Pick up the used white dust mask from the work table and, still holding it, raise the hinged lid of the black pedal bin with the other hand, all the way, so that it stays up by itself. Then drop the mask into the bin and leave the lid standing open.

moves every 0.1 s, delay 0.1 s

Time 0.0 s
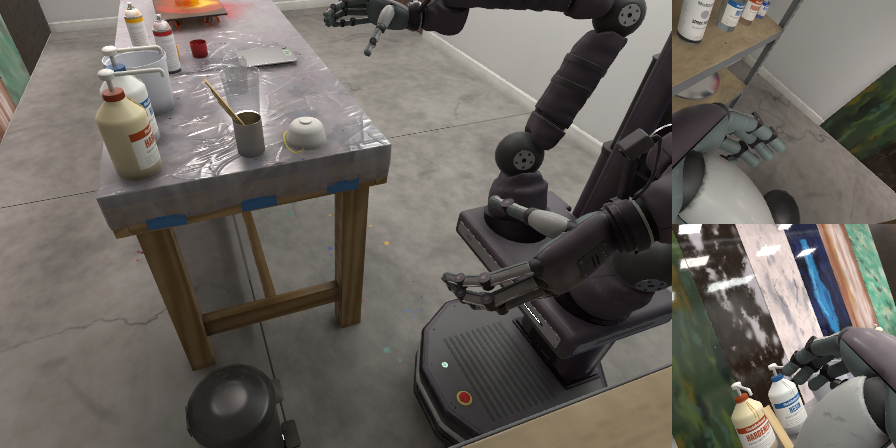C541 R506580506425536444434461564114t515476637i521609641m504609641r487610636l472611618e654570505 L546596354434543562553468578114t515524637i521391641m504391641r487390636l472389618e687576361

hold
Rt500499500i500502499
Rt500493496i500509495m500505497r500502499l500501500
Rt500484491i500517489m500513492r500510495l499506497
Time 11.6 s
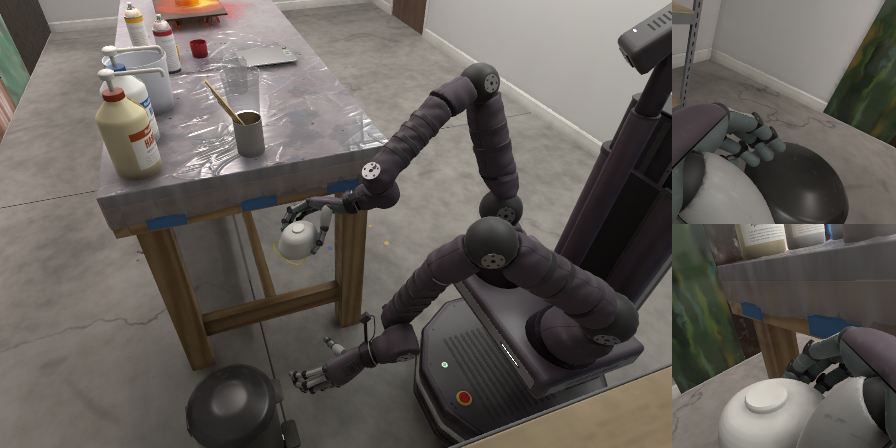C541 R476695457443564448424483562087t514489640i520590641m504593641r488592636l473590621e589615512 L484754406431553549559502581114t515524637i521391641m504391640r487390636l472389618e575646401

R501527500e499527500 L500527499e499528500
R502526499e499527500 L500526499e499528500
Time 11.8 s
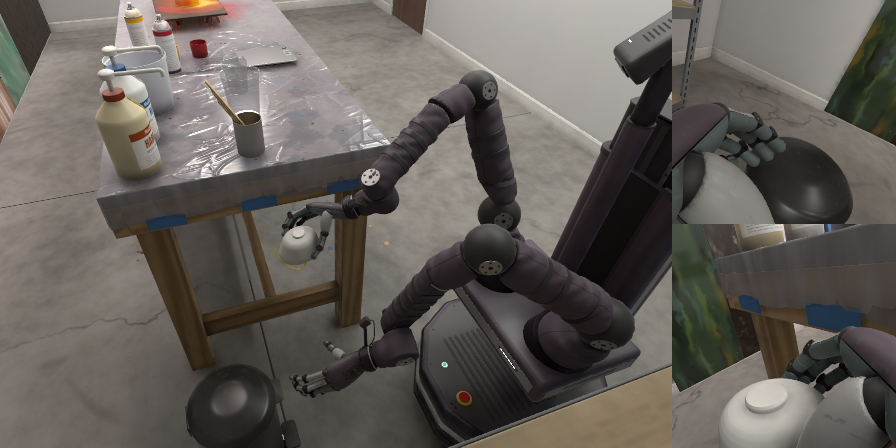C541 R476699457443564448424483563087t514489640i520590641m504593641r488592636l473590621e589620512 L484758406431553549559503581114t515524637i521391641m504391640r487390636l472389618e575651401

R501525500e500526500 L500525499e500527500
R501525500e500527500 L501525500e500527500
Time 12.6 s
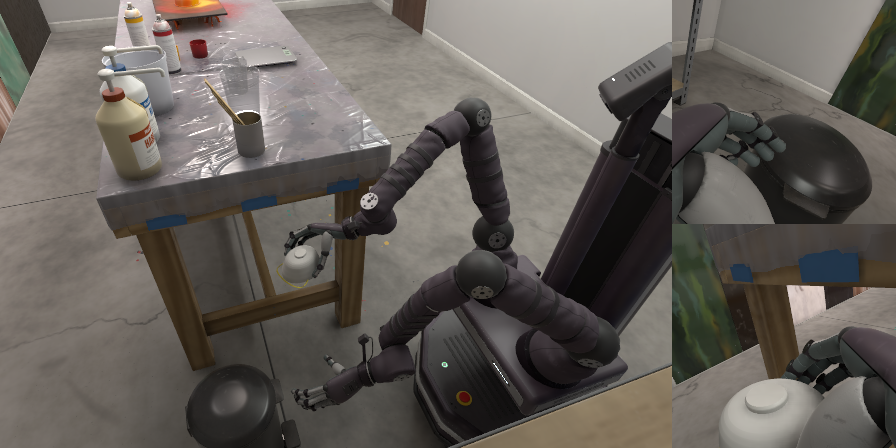C541 R476717457443564448424483563086t515490640i520589641m504593641r488592636l473589621e589638512 L484776406431553549559502581114t515524637i521391641m504391640r487390636l472389618e575669401

R501525500e499527500 L500525500e500527500
R501525500e500527500 L500525500e500526500
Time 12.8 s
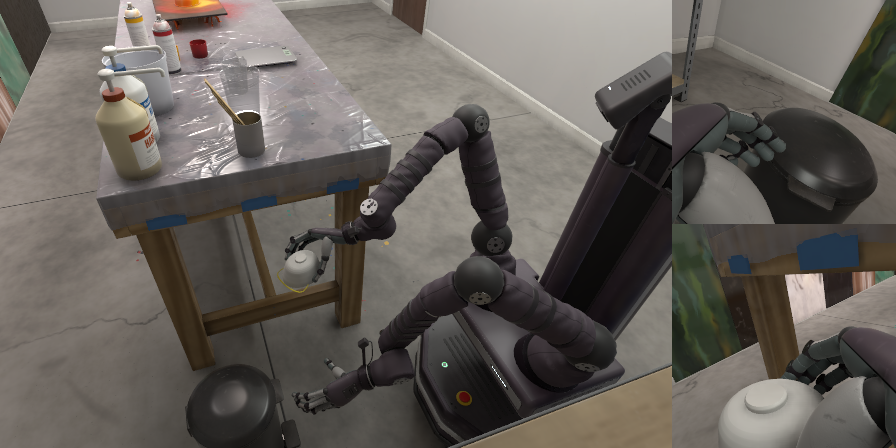C541 R476722456443564448424483563085t515490640i520589641m504592641r488591636l473589621e589642512 L484781406431553549559502581114t515524637i521391641m504391640r487390636l472389618e575673401

R501525500e500527500 L501526499e500527500
R501525499e500527500 L501525499e500527500
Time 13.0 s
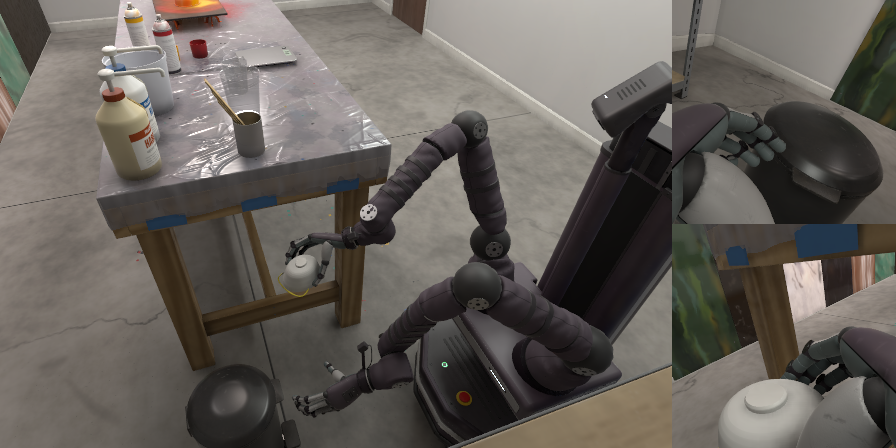C541 R476726457443564448424483563085t515490640i520589641m504592641r488591636l473589621e589647512 L484785406431553549559502581114t515524637i521391641m504391640r487390636l472389618e575678401

R501525499e500527500 L501525499e500527500
R501523500e501527500 L500523500e501525500
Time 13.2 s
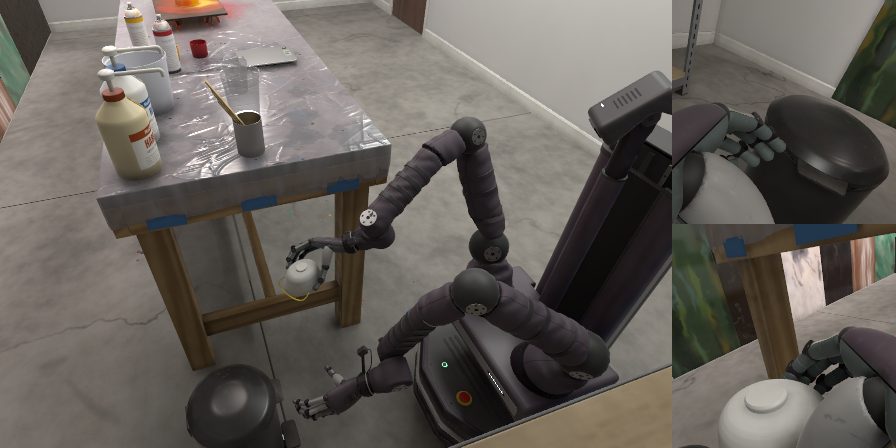C541 R476731457443564448424483563085t515490640i520588641m504592641r488591636l473589621e589651512 L484790406431553549559502581114t515524637i521391641m504391640r487390636l472389618e575682401

R501519500e503525500 L500520500e503522500
R500515500e503520500 L500515500e502518500
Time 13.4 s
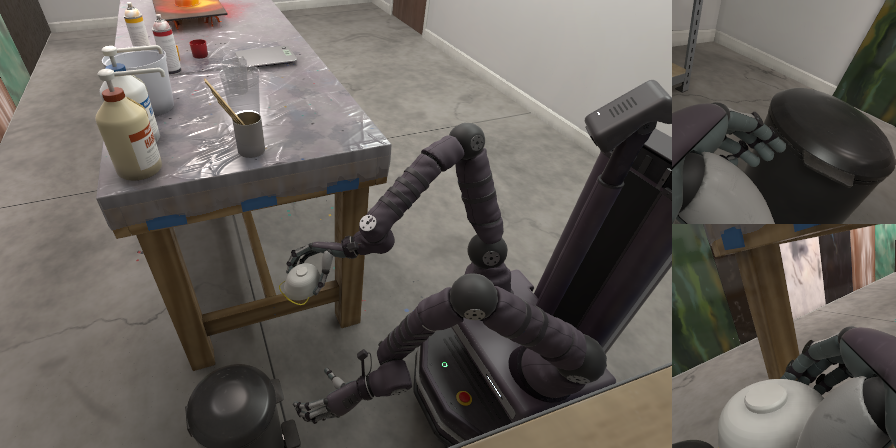C541 R476735457443564448424483563085t515490640i520588641m504592641r488591636l473589621e590656512 L484794406431553549559502581114t515524637i521391641m504391640r487390636l472389618e575686401

R500510500e501514500 L501510500e501513500
R500506500e499508500 L501506500e500508500
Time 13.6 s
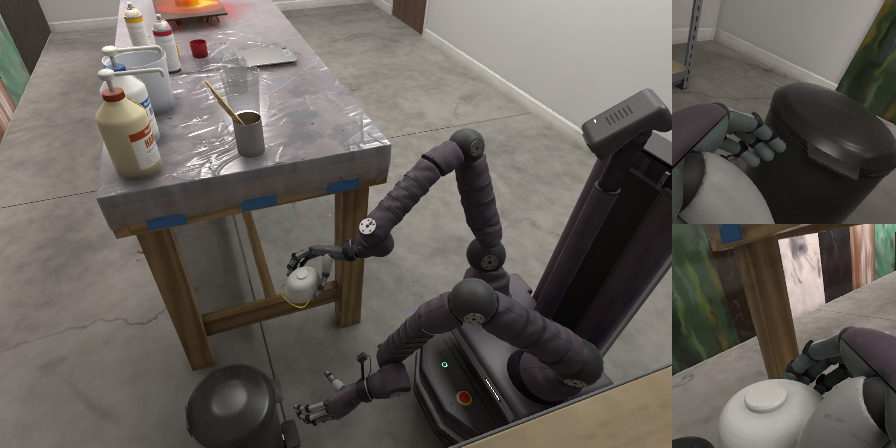C541 R476737457443564448424483563085t515490640i520588641m504592641r488591636l473589621e590659512 L484797406431553549559503581114t515524637i521391641m504391640r487390636l472389618e576689401

hold
hold
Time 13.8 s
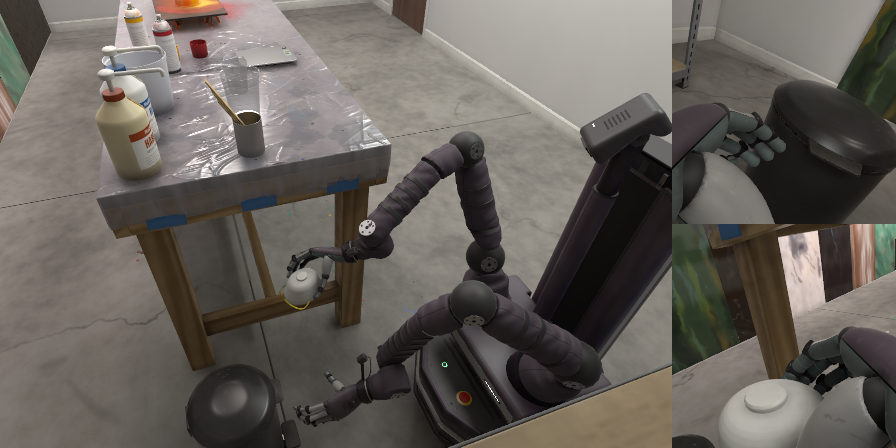C541 R476738457443564448424483563085t515490640i520588641m504592641r488591636l473589621e590659512 L484797406431553549559503581114t515524637i521391641m504391640r487390636l472389618e576689401

R501500499
hold
hold
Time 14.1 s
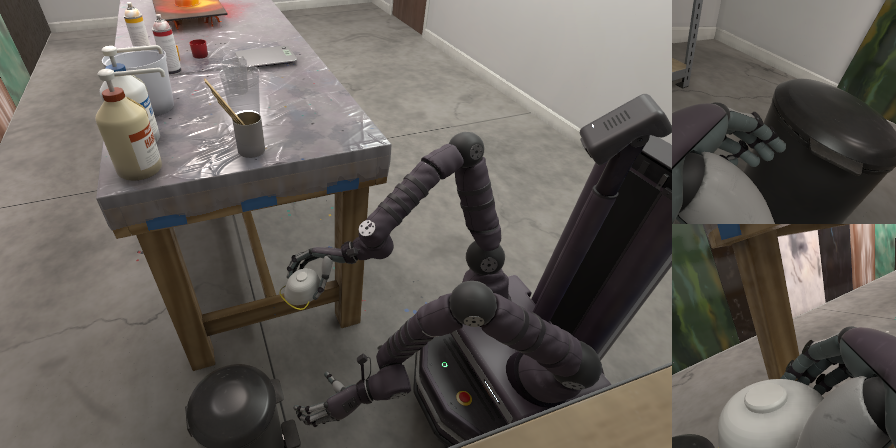C541 R476739457443564448424483563085t515490640i520588641m504592641r488591636l473589621e590659512 L484798406431553549559502581114t515524637i521391641m504391640r487390636l472389618e576689401

hold
R501499500 L494504504
L487508509500499500500
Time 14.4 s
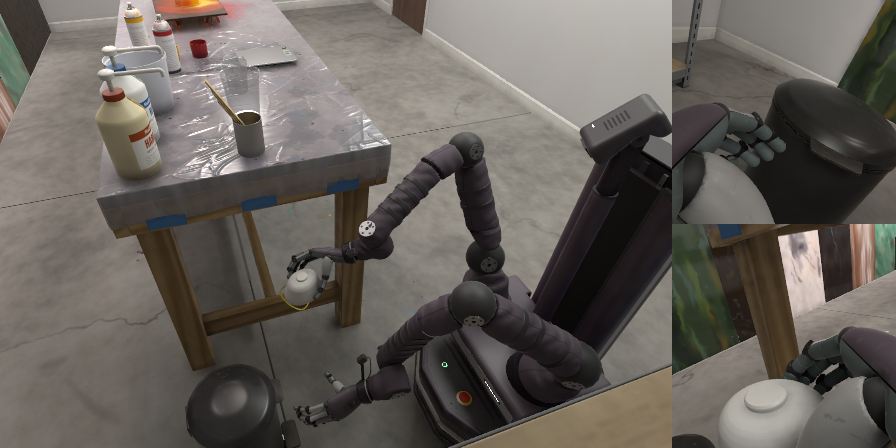C541 R476739456443564448424483563085t515490640i520588641m504592641r488591636l473589621e590659512 L484798406431553549559502581114t515524637i521391641m504391640r487390636l472389618e575690402

L480514515500498500500
L475515518
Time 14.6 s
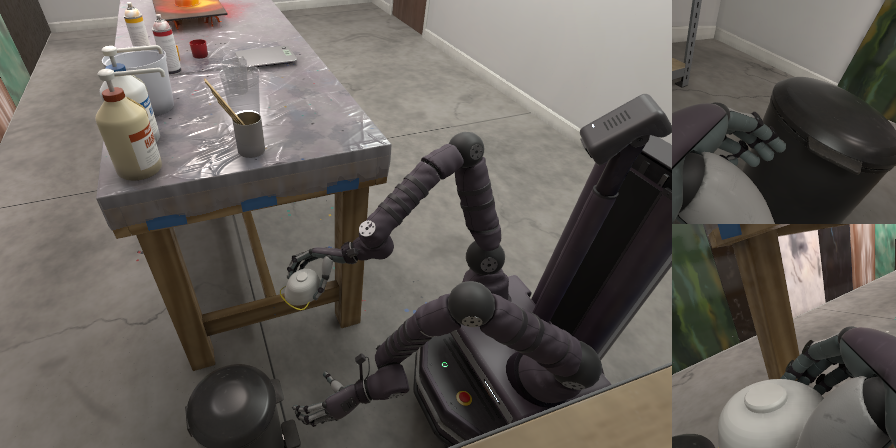C541 R476739457443564448424483563084t515490640i520588641m504592641r488591636l473589621e590659512 L481799408431553548559502581114t515524637i521391641m504391640r487390636l472389618e574692404

L474513519500498501500
L476507518499498502500
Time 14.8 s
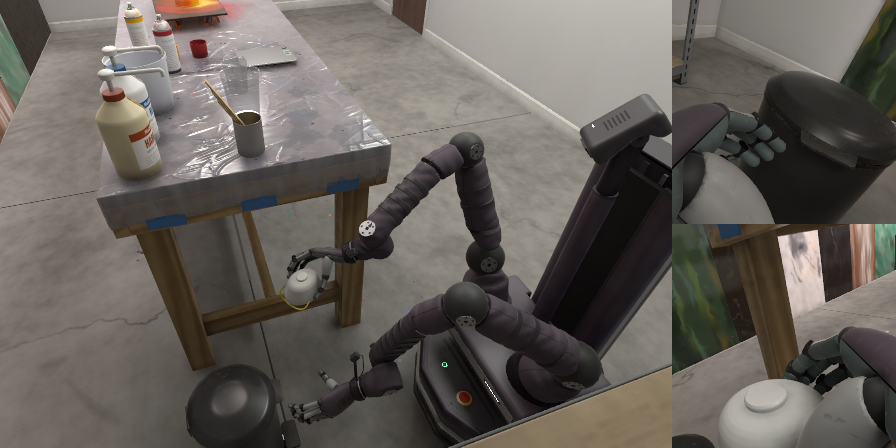C541 R476739457443564448424483563084t515490640i520588641m504592641r488591636l473589621e590659512 L477802411430553548558502582114t515524637i521391641m504391640r487390636l472389618e572696406

Rt501505501r500499500 L484494512498499502500
L491481506495501503500
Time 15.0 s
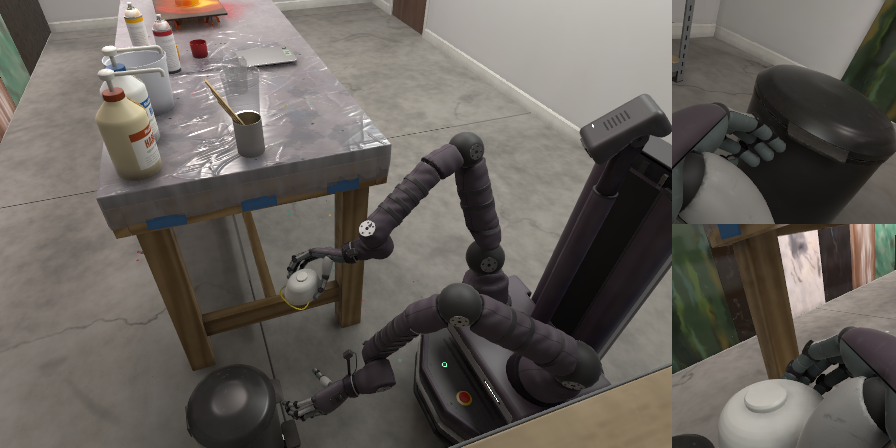C541 R476739457443564448424483563084t515490640i520588641m504592641r488591636l473589621e590659512 L473804414429553547557503582114t515524637i521391641m504391640r487390636l472389618e571699409

L496468499492503505500
Rr500499500 L496460497488504508500
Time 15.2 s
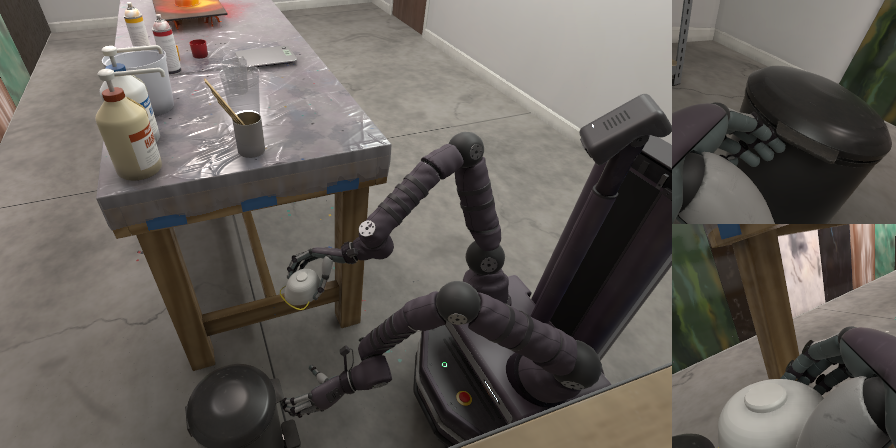C541 R476739457443564448424483563084t515491640i520588641m504592641r488591636l473589621e590659512 L472800414429553545557507582114t515524637i520391641m504391640r487390636l472389618e572696410

L492451495485506510500i502500500e514480509
L487444492482506511500
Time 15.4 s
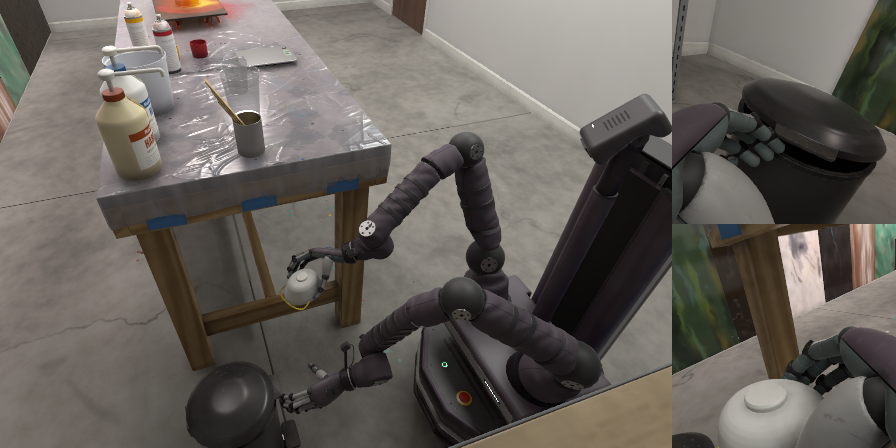C541 R476739457443564448424483563084t515491640i520588641m504592641r488590636l473589621e590659512 L471794414427553543558515580114t515524637i520391640m504391640r487390636l472389618e574693411

L480440489481507511500
L474440486482506510500i502500500
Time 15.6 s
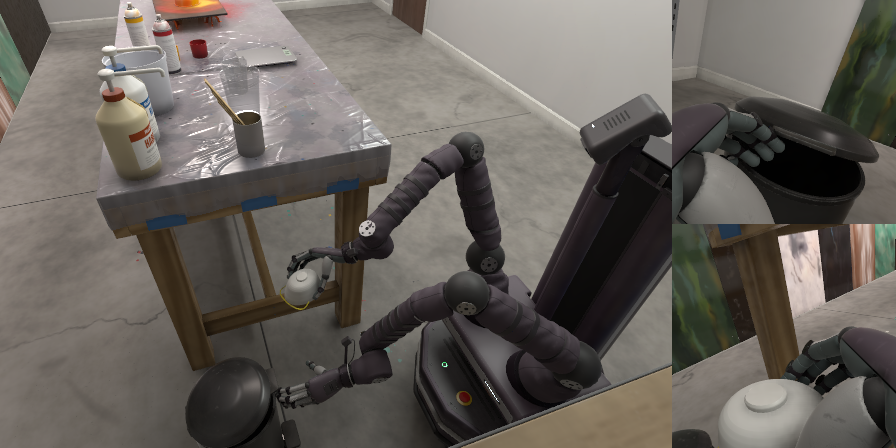C541 R476739457443564448424483563084t515491640i520588641m504592641r488590636l473589621e590659512 L468785412425553541560527576114t515525637i520391641m504391640r487390636l472389618e577690412

L468443483484505509500
L463445482485505508500
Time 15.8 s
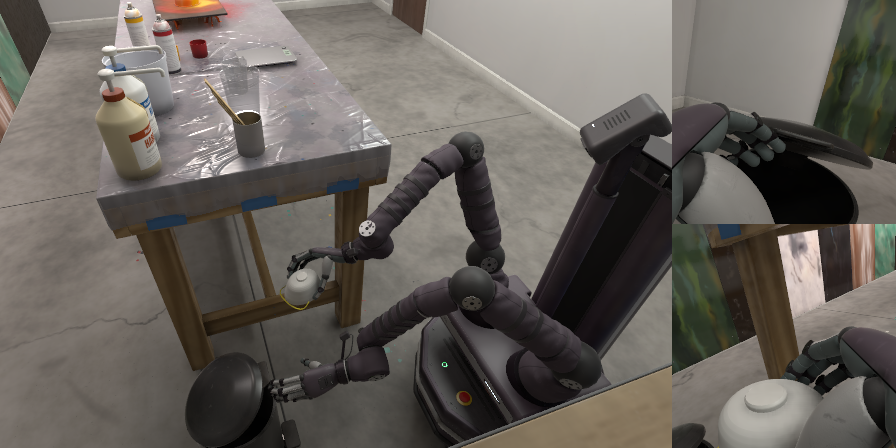C541 R476739457443564448424483563084t515491640i520588641m504592641r488590636l473589621e590659512 L464775410424553538561537570114t515525637i521391641m504391640r487390636l472389618e579687412

L459450480486504507500
L455454478487504506500i501499500
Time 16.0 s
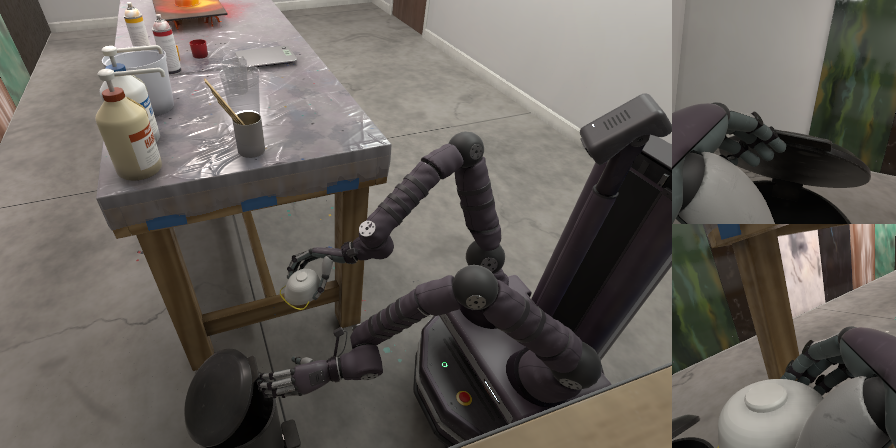C541 R476739457443564448424483563084t515491640i520588641m504592641r488590636l473589621e590659512 L457766407423552536561546565114t515525637i521392641m504391640r487390636l472389618e579687410

L452459477489503505500i501498500e488516494
L449465476491502505500
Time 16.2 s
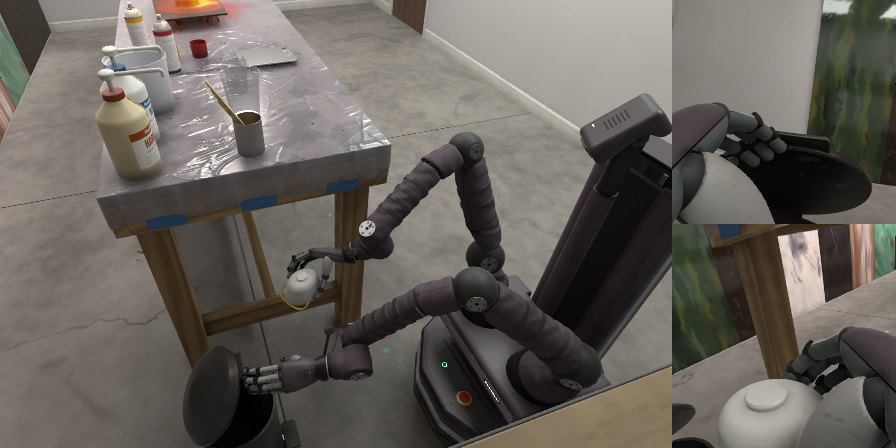C541 R476739457443564448424483563084t515491640i520588641m504592641r488590636l473589621e590659512 L449758403422552534561553560114t515525637i521392641m504391640r487390636l472389618e577689409

L448478473492502504500
L448491468493502503500i500498499
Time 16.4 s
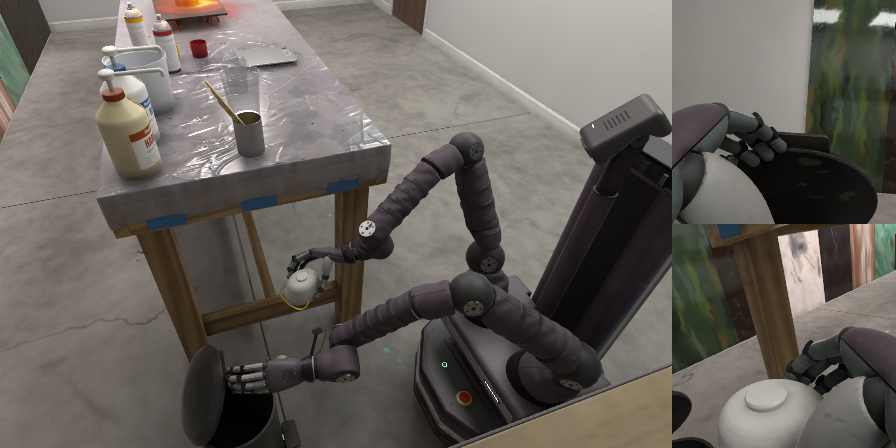C541 R476739457443564448424483563084t515491640i520588641m504592641r488590636l473589621e590660512 L440753399421552532560557556114t515525637i522391641m504391640r487390636l472389618e574694407

L453507461495501503500
L458516456496501502500i499500500
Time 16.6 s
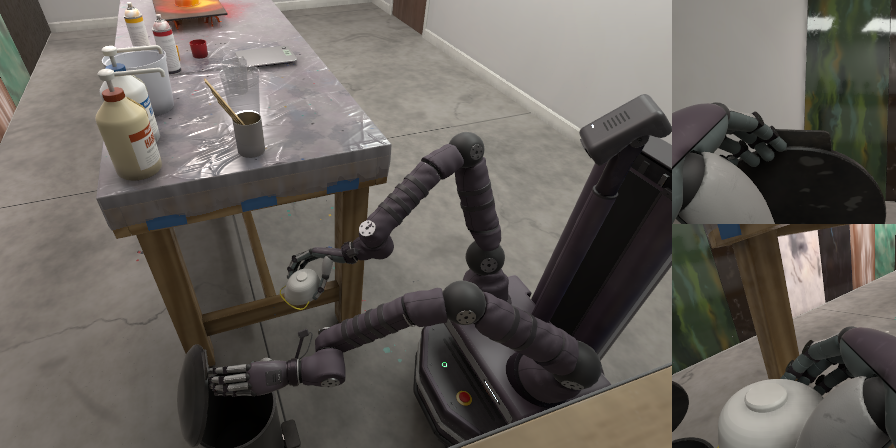C541 R476739457443564448424483563084t515491640i520588641m504592641r488590636l473589621e590660512 L431751394421552531560560552114t515525637i522390640m504391640r487390636l472389618e569701404

L465519456
L470516459499500501500i499501500
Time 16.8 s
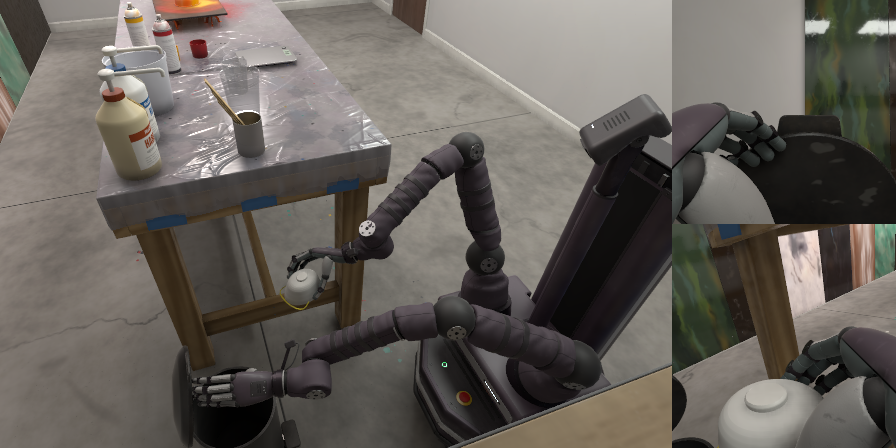C541 R476739457443564448424483563084t515491640i520588641m504592641r488590636l473589621e590660512 L424754387420552530560562551114t515525637i521390640m504391641r487390636l472389618e564711398

L476511469
L481506478500500501500
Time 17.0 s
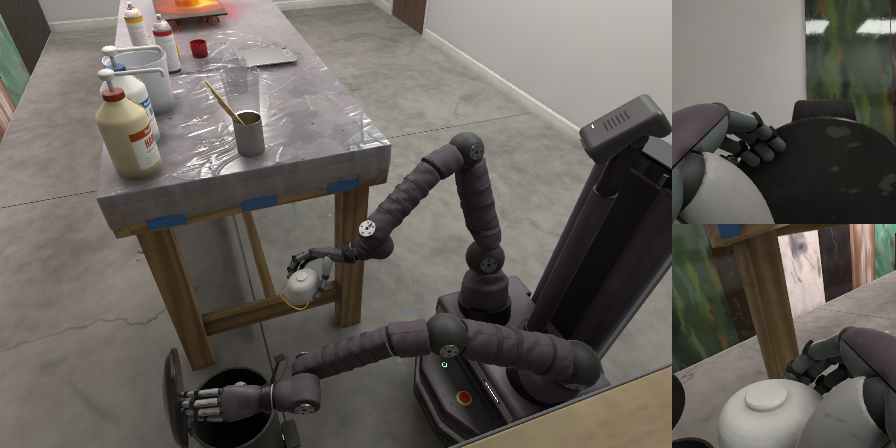C541 R476739457443564448424483563084t515491640i520588641m504592641r488590636l473589621e590660512 L418757380420552530560563550114t515524637i521391640m504391641r488390636l472389618e562719394

Rt500505500i501496500r500499500 L489502488
hold
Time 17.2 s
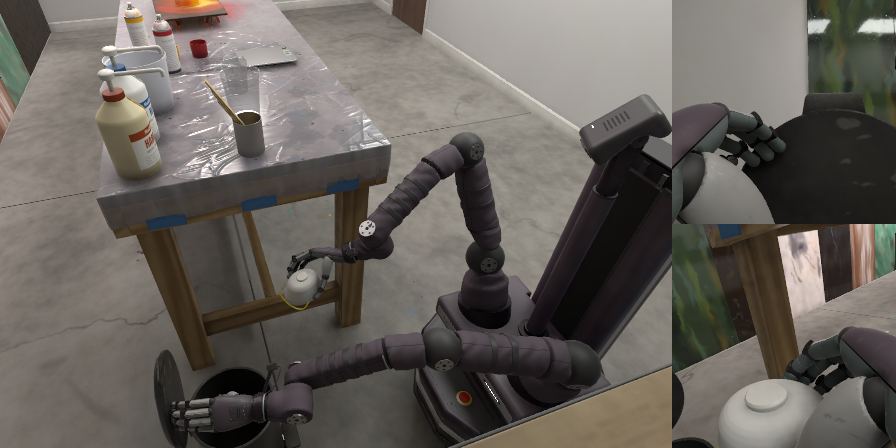C541 R476739457443564448424483563084t515491640i521588641m504592641r488590636l473589621e590660512 L415758377420552530560563550114t515524637i521391640m504391641r488390636l472389618e560725392

Rl500499500
Ri500495500m500498500r500499500
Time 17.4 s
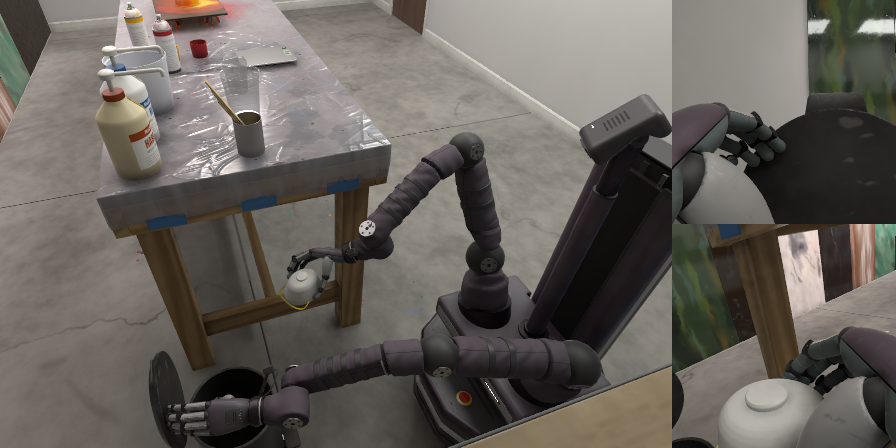C541 R476739457443564448424483563083t515491640i521588641m504592641r488589636l473589621e590660512 L414758376420552530560563550114t515524637i521391640m504391641r488390636l472389618e560726392

Rt500505501l500499500
hold
R498501496 L504499501
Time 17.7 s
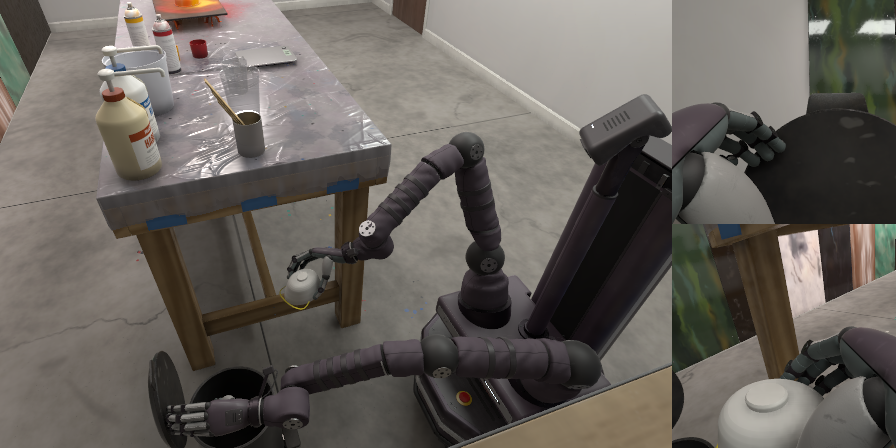C541 R476739457443564448424483563083t515491640i522587641m504591641r488589636l473588621e590660512 L414758376420552530560563550114t515524637i521391640m504391641r488390636l472389618e560726392

R494503491 L511499502
R486507482 L522497502
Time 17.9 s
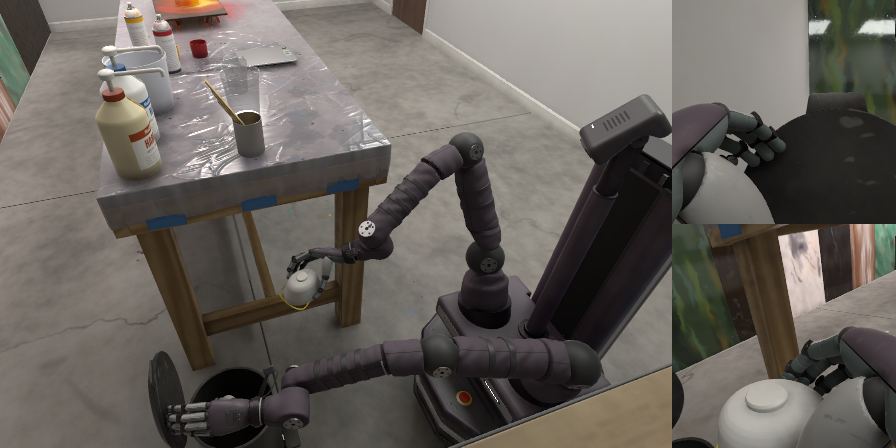C541 R475739455443564448424483563083t515491640i522587641m504591641r488589636l473588621e589660512 L415758376420552530559563550114t515524637i521391640m504391641r488390636l472389618e561724392

R479511473499499500500 L533496502e513451508
R472516463 L543491501e519442507
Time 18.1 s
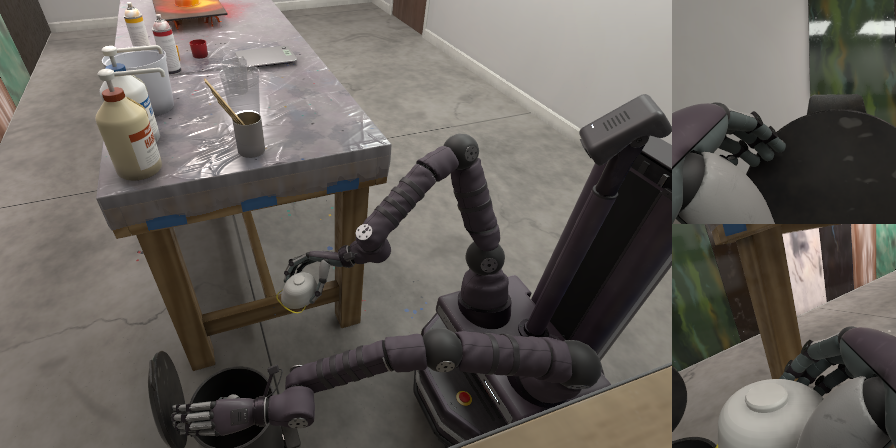C541 R472741452443564448424483562083t515491640i522587641m504591641r488589636l473588621e583662511 L420758377420552530559563550114t515524637i521391640m504391641r488390636l472389618e563716393

R466519456498498499500 L551485498499501499500
R462521451 L555477493499502498500
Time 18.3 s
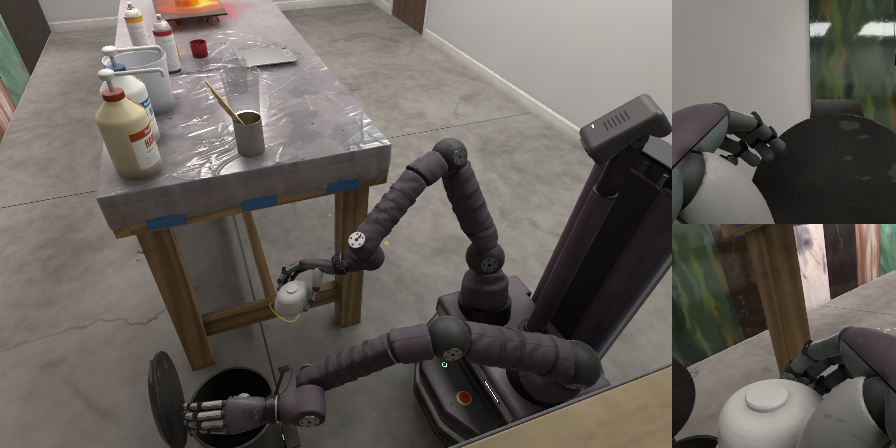C541 R466744445444564447423484562082t515491640i522587641m504591641r488589636l473588621e574665509 L428756376420552530559563550114t515524637i521391640m504391641r488390636l472389618e566705394

R461522449 L555470489499503497500
R461523448499499500500 L553465485499503497500
